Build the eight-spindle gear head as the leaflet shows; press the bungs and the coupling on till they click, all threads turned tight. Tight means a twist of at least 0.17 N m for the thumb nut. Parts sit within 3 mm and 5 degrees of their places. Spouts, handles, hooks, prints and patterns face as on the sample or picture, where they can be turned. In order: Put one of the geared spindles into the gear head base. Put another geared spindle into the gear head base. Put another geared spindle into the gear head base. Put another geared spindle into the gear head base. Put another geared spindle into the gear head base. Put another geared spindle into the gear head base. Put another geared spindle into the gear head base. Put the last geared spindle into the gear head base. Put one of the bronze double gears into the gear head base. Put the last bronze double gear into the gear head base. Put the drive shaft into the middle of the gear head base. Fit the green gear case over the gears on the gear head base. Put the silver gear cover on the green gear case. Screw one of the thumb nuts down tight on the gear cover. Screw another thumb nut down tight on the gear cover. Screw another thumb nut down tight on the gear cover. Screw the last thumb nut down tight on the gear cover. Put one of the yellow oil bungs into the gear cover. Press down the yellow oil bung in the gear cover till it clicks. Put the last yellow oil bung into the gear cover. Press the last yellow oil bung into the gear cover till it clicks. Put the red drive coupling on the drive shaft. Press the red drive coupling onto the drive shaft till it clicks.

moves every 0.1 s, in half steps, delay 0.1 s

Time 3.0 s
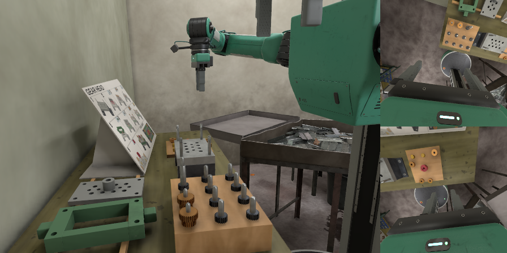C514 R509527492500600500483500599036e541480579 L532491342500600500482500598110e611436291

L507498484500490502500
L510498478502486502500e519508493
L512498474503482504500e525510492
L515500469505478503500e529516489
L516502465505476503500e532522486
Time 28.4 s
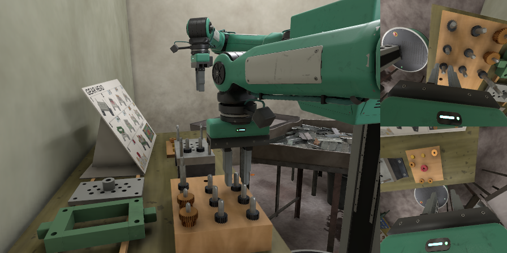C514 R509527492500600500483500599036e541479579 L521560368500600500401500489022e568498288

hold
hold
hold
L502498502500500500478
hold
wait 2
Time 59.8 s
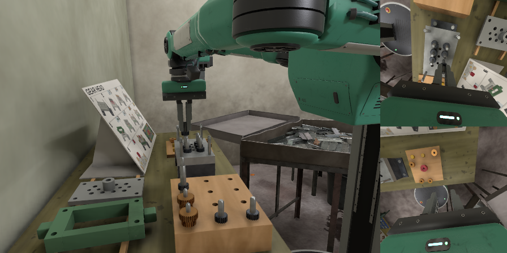C514 R509527492500600500483500599036e541479579 L495544419500600501401500488008e528484331

L503502495
hold
L506502499
L504504499
L500504500
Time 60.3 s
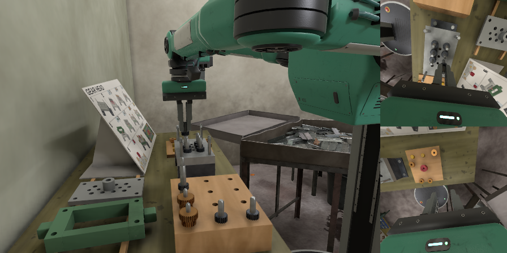C514 R509527492500600500483500599036e541479579 L495545419499600501401499488008e528485331

hold
L502496498
hold
hold
hold
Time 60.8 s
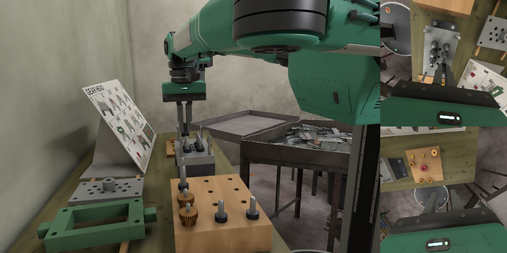C514 R509527492500600500483500599036e541479579 L495545419499600501401500488008e528485331

hold
hold
L502498498
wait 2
L502506498
L502516498
L502526498
L502530498
L502524498
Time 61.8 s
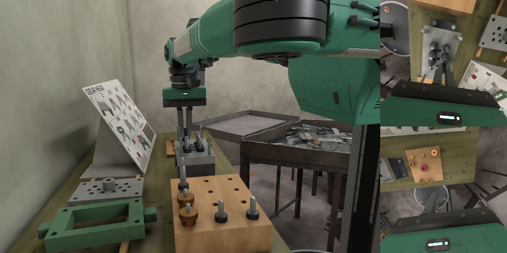C514 R509527492500600500483500599036e541479579 L495551418499600501401499488008e528488331

L502514498
hold
L502500498500500500514
hold
hold
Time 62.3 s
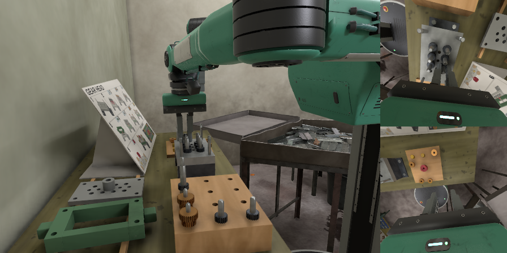C514 R509527492500600500483500599036e541479579 L495553418500600501401500488022e528489331

L502498500
L502496500
L502488500
L504474497
L505458495
L506448489
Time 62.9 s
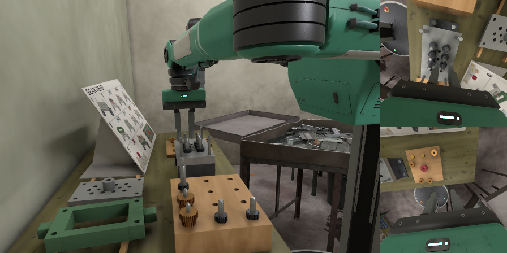C514 R509527492500600500483500599036e541479579 L495546418499600501401500488022e528486331

L513460469
L523480447
L531492423e539494434
L537496408e551496422
L542498403e559500421
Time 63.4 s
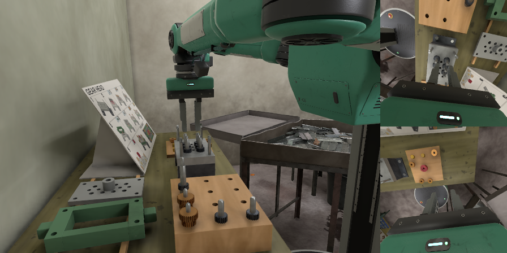C514 R509527492500600500483500599036e541479579 L501542402499600501401499488022e537483316

L542500403e565502421
L540500404
L540498404
L540498402
L540498404
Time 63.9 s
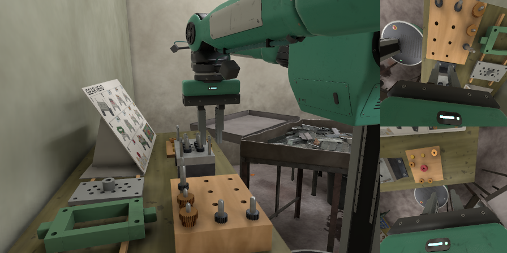C514 R509527492500600500483500599036e541480579 L513542373499600501401499488022e558484294

L542500403
L540502406e592504447
L539510408e588506458
L534522417e581516465
L527544436e561520477
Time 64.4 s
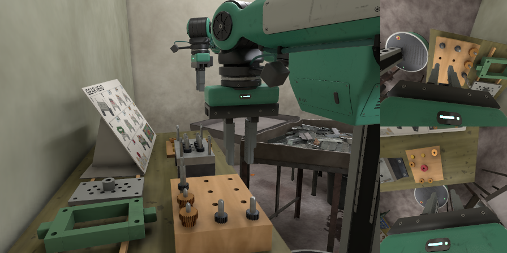C514 R509527492500600500483500599036e541479579 L522546348499600501401499488022e584487280

L517560460
L509562482
L503552495
L502532500
L502516502
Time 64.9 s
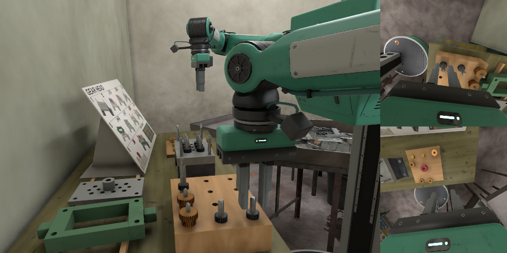C514 R509527492500600500483500599036e541479579 L524560344500600501401500488022e589492278

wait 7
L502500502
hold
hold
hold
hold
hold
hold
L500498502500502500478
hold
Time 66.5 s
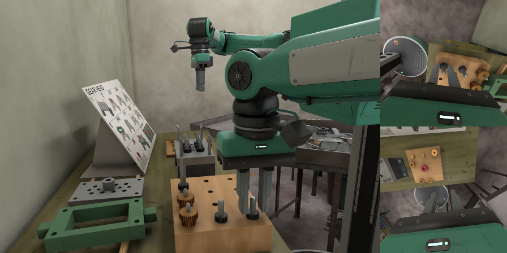C514 R509527492500600500483500599036e541479579 L524560345499600501401500488016e588493278

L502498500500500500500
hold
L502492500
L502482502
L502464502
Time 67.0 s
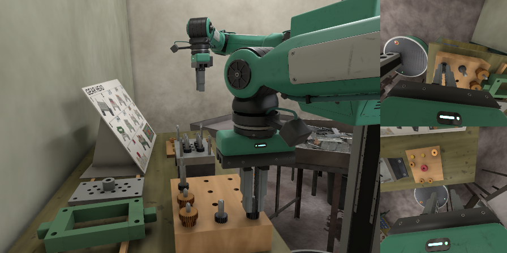C514 R509527492500600500483500599036e541479579 L524558345500600501401500488009e589492278

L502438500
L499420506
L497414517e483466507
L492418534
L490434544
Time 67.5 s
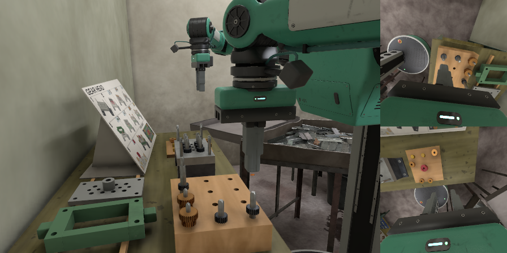C514 R509527492500600500483500599036e541480579 L523537350499600501401499488000e586485279

L495468529
hold
hold
L506506489500500500522
L508516478
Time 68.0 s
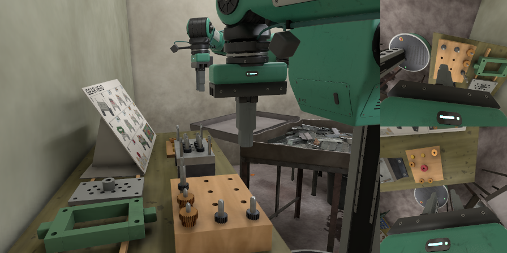C514 R509527492500600500483500599036e541480579 L522535351500600501401500488002e583484280

L511538468
L512560463
L510572476
L506574491
L502566498
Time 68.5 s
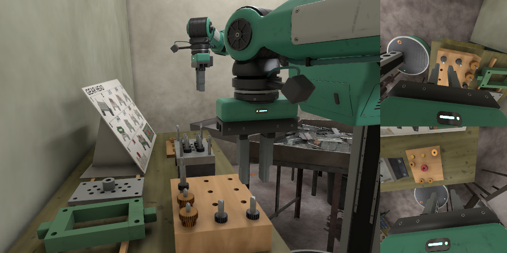C514 R509527491500600500483500599036e541480579 L524551344500600501401500488022e589490278

L500554500
L502534502e494508499
L504516501e496500501
Le496498501
hold
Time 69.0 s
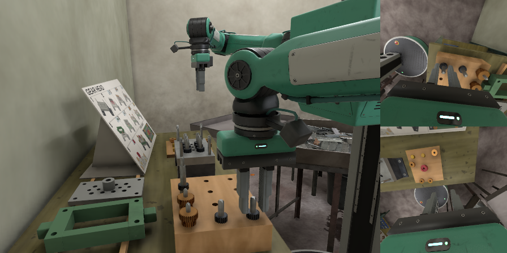C514 R509527492500600500483500599036e541480579 L524560344500600500401500488022e589493278

L500498500
hold
hold
hold
L502498502500500500478
hold
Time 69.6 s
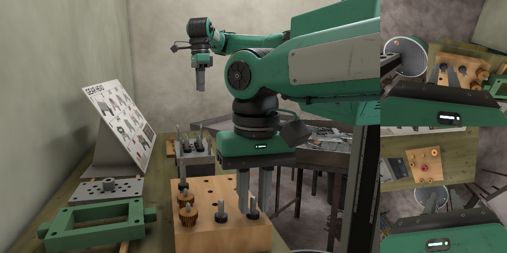C514 R509527492500600500483500599036e541480579 L524560344500600500401500488013e588493278

hold
hold
L502494500
L502484500
L502462500
L502438500
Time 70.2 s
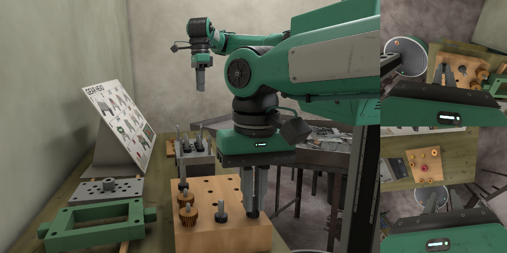C514 R509527492500600500483500599036e541480579 L524556344500600500401500488008e589491278

L501420506
L499414516
L492416536e462468515
L486422557e441458525
L481436574
